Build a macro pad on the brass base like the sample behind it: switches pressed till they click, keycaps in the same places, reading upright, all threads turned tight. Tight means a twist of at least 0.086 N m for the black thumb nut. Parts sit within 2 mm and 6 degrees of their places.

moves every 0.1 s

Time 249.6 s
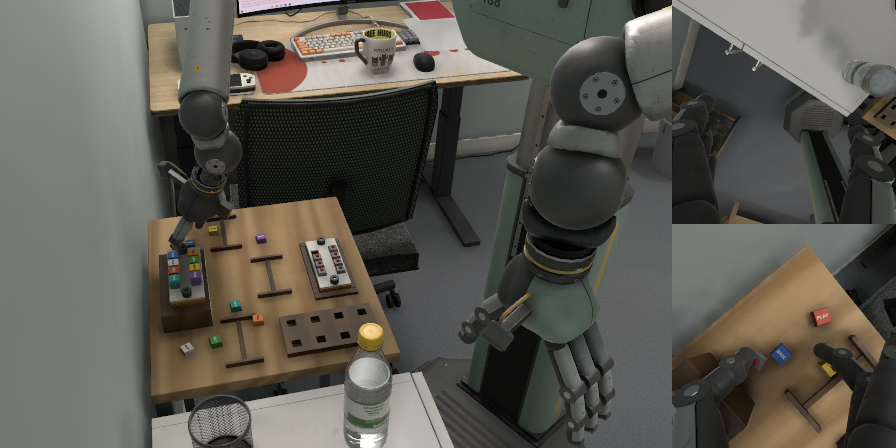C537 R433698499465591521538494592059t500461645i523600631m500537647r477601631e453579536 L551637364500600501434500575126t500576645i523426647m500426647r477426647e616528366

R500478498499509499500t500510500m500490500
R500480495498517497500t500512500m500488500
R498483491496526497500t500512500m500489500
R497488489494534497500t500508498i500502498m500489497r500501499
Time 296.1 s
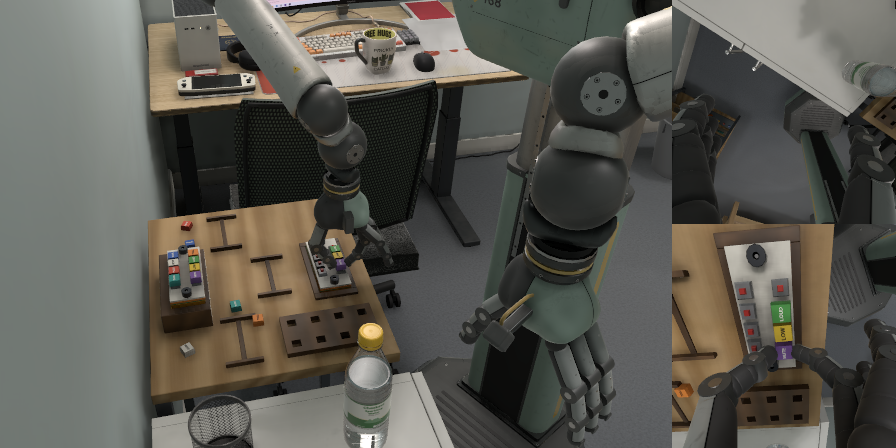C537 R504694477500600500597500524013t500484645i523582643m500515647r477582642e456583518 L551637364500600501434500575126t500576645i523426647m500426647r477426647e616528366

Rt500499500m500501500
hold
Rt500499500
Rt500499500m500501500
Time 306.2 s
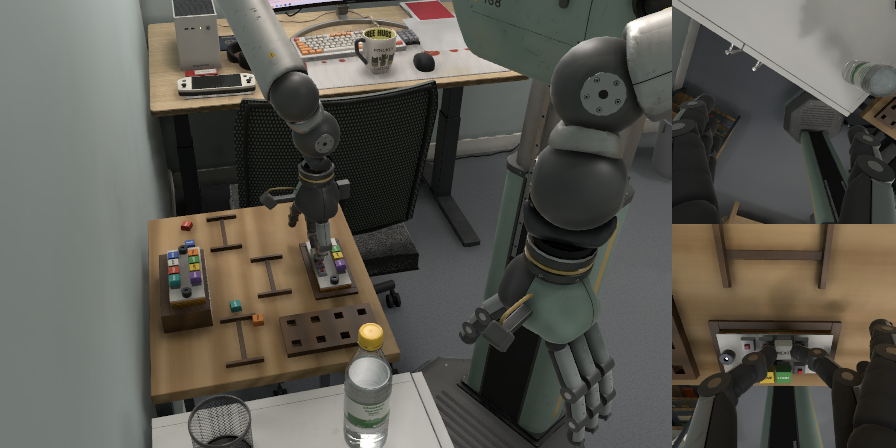C537 R494694485500600500468500595012t500484645i523586641m500514647r477583643e453579531 L551637364500600501434500575126t500576645i523426647m500426647r477426647e616528366

Rt500499500m500501500
hold
Rt500499500
Rt500498500m500500499
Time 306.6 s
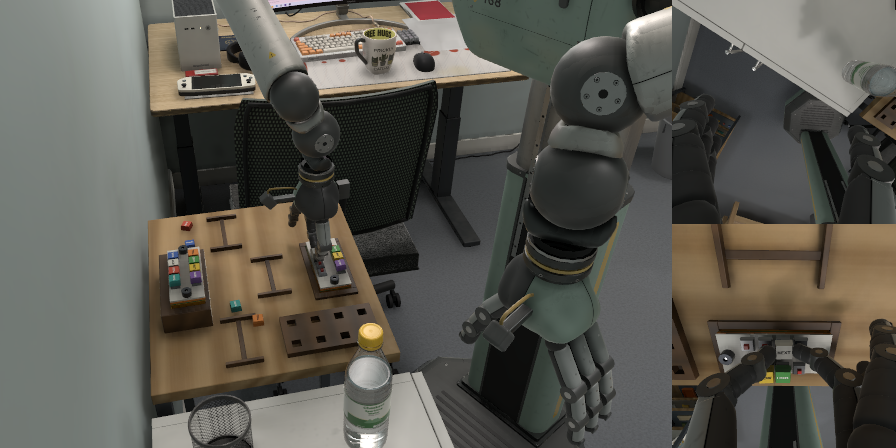C537 R494694485500600500468500595015t500483645i523586641m500516647r477583643e453579531 L551637364500600501434500575126t500576645i523426647m500426647r477426647e616528366

Rt500496500m500502499
Rm500503499
Rt500496500m500502500
hold
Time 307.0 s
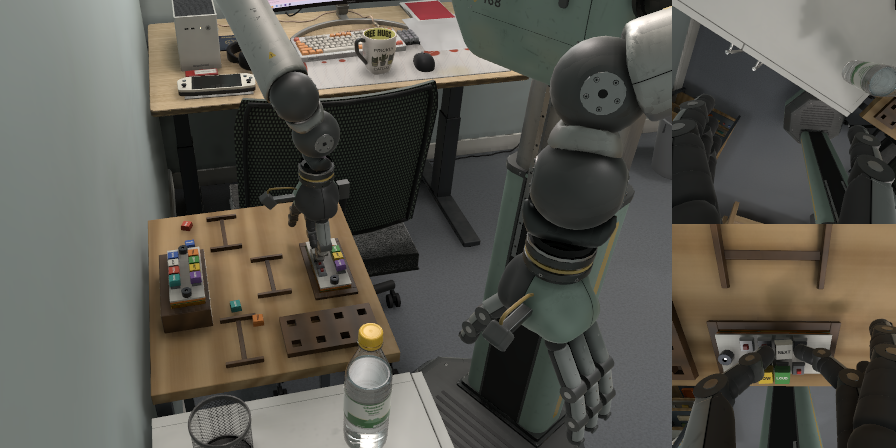C537 R494694485500600500468500595020t500480645i523586641m500518646r477583643e453579531 L551637364500600501434500575126t500576645i523426647m500426647r477426647e616528366

Rt500497501
Rt500497501
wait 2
R501490500t500495501i500507496m500502500r500508495
R501483500500503500500i500510493r500513492
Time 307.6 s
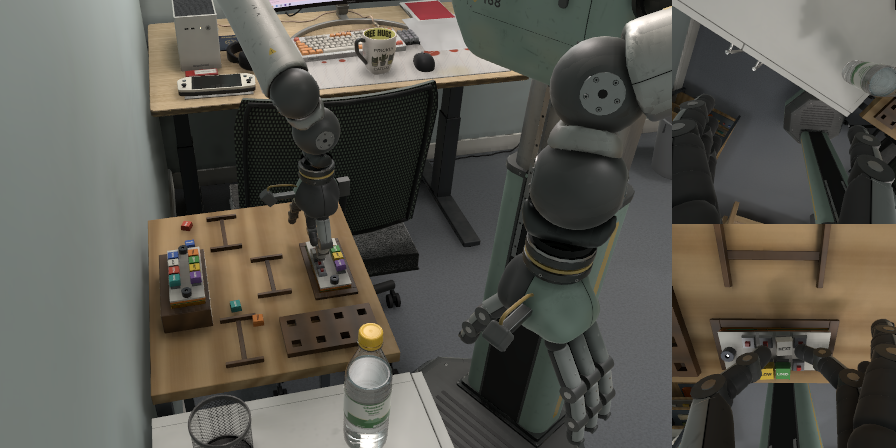C537 R494691485500600500469500595024t500477646i523589640m500519647r477586641e453578531 L551637364500600501434500575126t500576645i523426647m500426647r477426647e616528366

R501486501500516500500t500499500i500512491r500515490
R501493501500530500500t500502499r500512491
R501497501500542500500i500507494r500508494e500502502
R501497501500548500500r500505496
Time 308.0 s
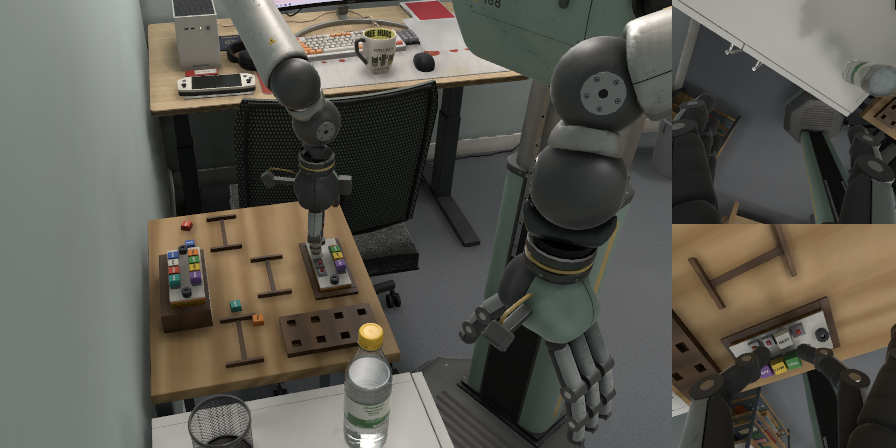C537 R494689485500600500517500599025t500477645i523600631m500520647r477601630e453577533 L551637364500600501434500575126t500576645i523426647m500426647r477426647e616528366

R501497501500551500500i500503497
R501497501500551500500
R501497501500550500500i500501499r500502498
R501497501500548500500e501502501
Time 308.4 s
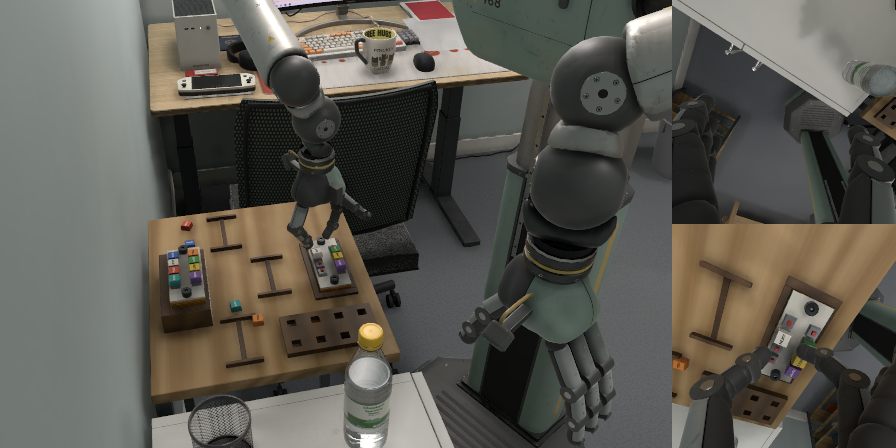C537 R494687485500600500580500560025t500478645i523602629m500520647r477600631e453580536 L551637364500600501434500575126t500576645i523426647m500426647r477426647e616528366

R501497501500541500500
R501498501500533500500
R501499501500519500500
hold
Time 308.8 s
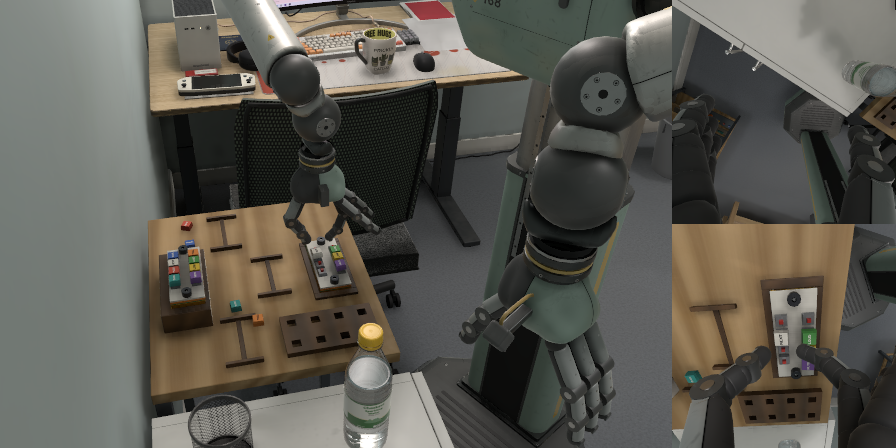C537 R494687485501600500597499524025t500478645i523602629m500520647r477601631e453580537 L551637364500600501434500575126t500576645i523426647m500426647r477426647e616528366

R501499501500501501500
hold
R501499500500500500500
hold
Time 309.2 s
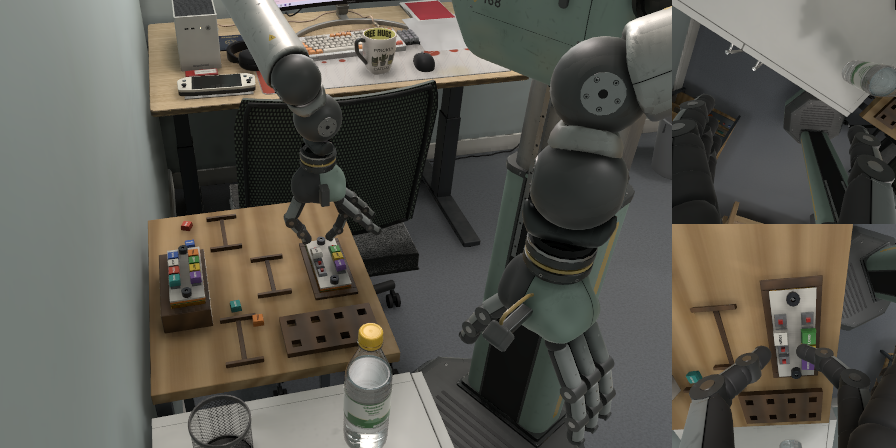C537 R494687485500600500597500524025t500478645i523602629m500520647r477601631e453580536 L551637364500600501434500575126t500576645i523426647m500426647r477426647e616528366

hold
R500500501
hold
R495502500
R485507497
R483510496
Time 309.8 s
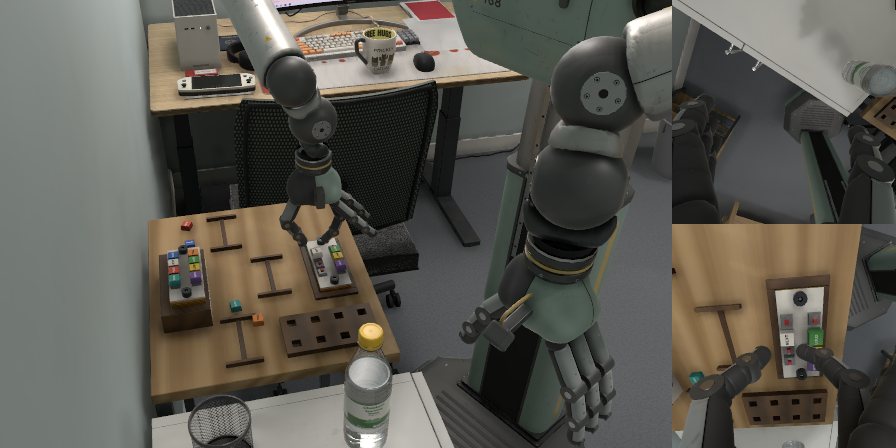C537 R491688484500600500597500524025t500478645i523602629m500520647r477601631e453580537 L551637364500600501434500575126t500576645i523426647m500426647r477426647e616528366

R491509498
R498507500
R501506501
R502504500
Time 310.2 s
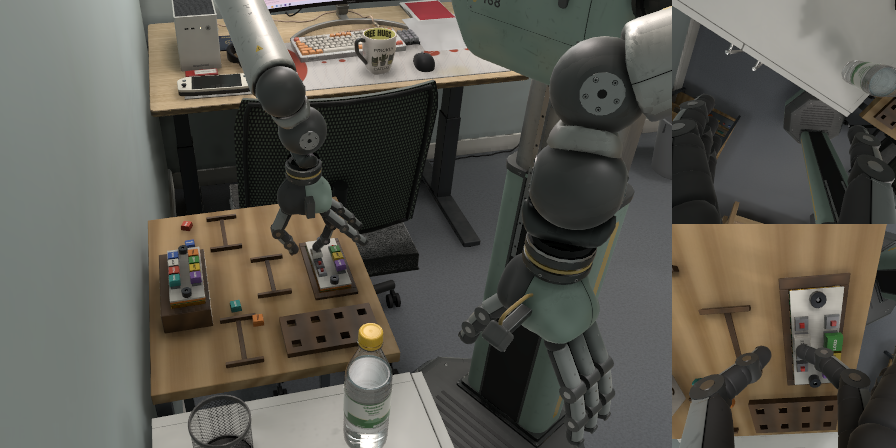C537 R489692484500600500597500524024t500478645i523602629m500519646r477601631e454582537 L551637364500600501434500575126t500576645i523426647m500426647r477426647e616528366

hold
R501502500
R501501500m500503501
R501501500
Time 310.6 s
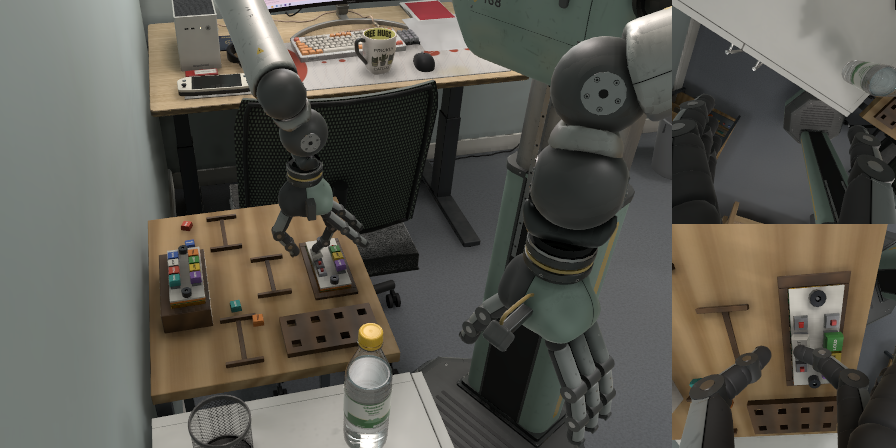C537 R489692483500600500597500524022t500478645i523602629m500517645r477601631e454582537 L551637364500600501434500575126t500576645i523426647m500426647r477426647e616528366

Rm500505502
R502498500
R502493500m500506502
R506489503
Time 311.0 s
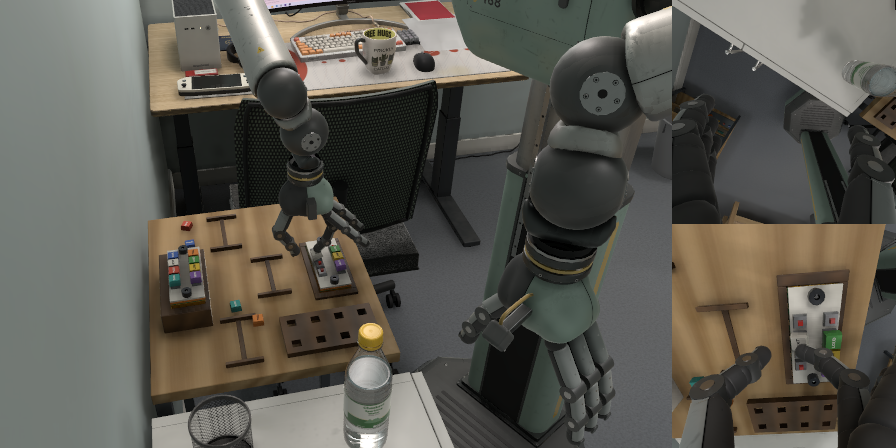C537 R489691483500600500597500524025t500478645i523602629m500521647r477601631e454582536 L551637364500600501434500575126t500576645i523426647m500426647r477426647e616528366

R515485507m500501500
R516487508m500498499
R509494505
R503499502
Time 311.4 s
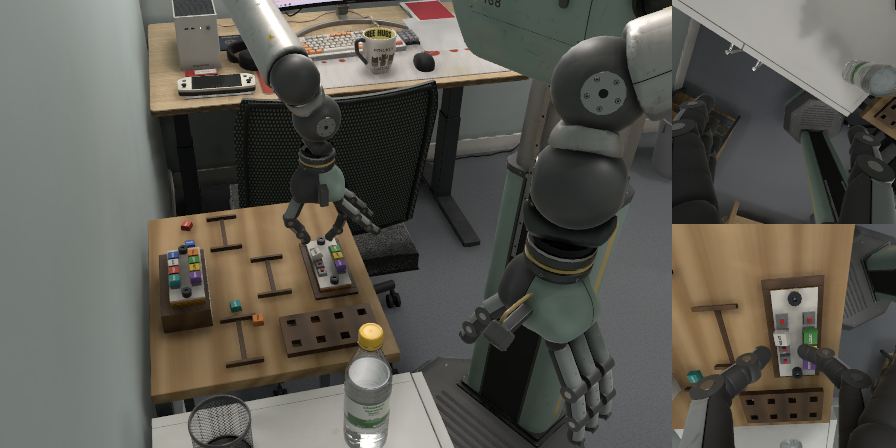C537 R494687485500600500597500524025t500478645i523602629m500521646r477601631e453581537 L551637364500600501434500575126t500576645i523426647m500426647r477426647e616528366

Rm500499500
hold
hold
hold
R501499500
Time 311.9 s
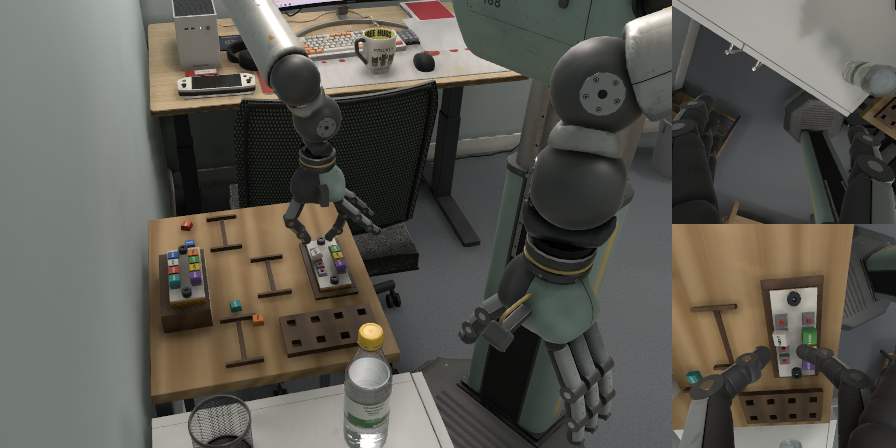C537 R494687485500600500597500524025t500478645i523602629m500520646r477601631e454581537 L551637364500600501434500575126t500576645i523426647m500426647r477426647e616528366

hold
hold
R500500501
hold
R499500501
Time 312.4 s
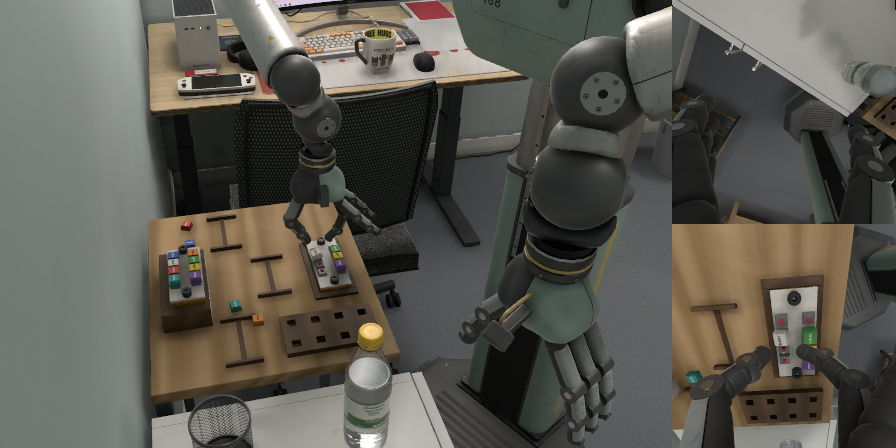C537 R494687485500600500597500524025t500478645i523602629m500520646r477601631e453581536 L551637364500600501434500575126t500576645i523426647m500426647r477426647e616528366

R490504498
R482509496e500498500
R487510497
R495508499
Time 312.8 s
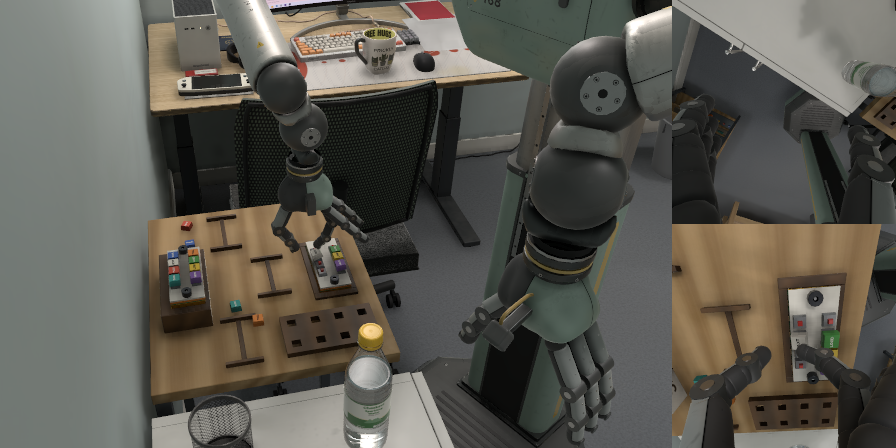C537 R489691484500600500597500524025t500478645i523602629m500520646r477601631e453581537 L551637364500600501434500575126t500576645i523426647m500426647r477426647e616528366

R500506501
R501505501
R502503501
R503502501
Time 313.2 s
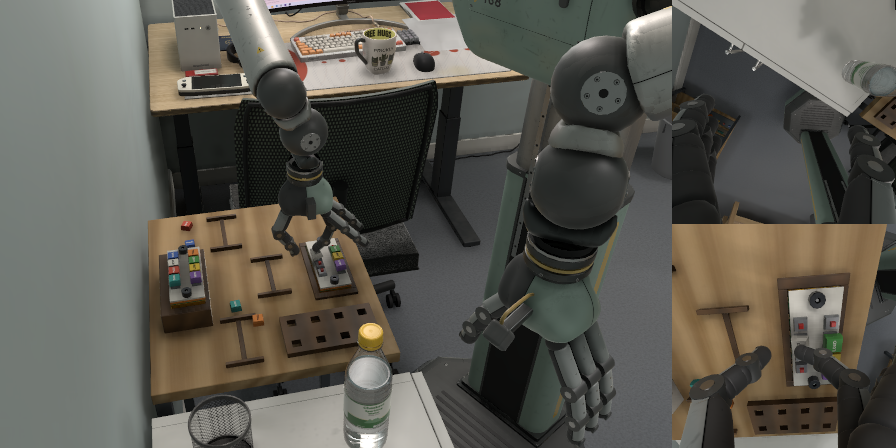C537 R489692484500600500597500524022t500478645i523602629m500518645r477601631e454582537 L551637364500600501434500575126t500576645i523426647m500426647r477426647e616528366

R504501501m500502501
R504501501m500504502
Rm500505502
R502500501m500507503
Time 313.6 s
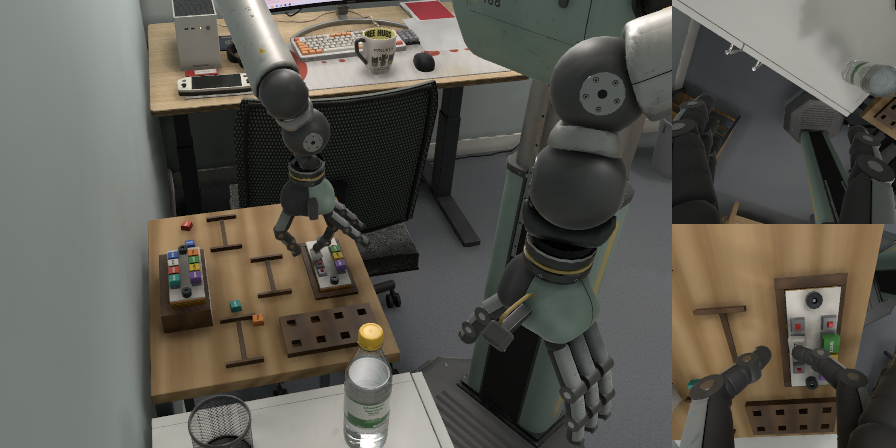C537 R490693484500600500597500524020t500478645i523602629m500515645r477601631e454582536 L551637364500600501434500575126t500576645i523426647m500426647r477426647e616528366

R502496501m500508503
R503491501m500509503
R509487503m500507502
R514485505m500501500
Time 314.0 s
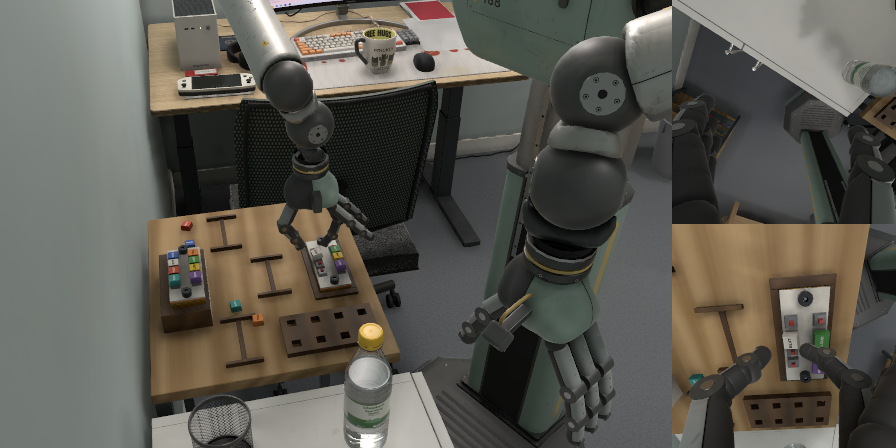C537 R492689485500600500597500524028t500478645i523602629m500524648r477601631e454581537 L551637364500600501434500575126t500576645i523426647m500426647r477426647e616528366

R511490504m500497499
hold
Rm500497499
hold
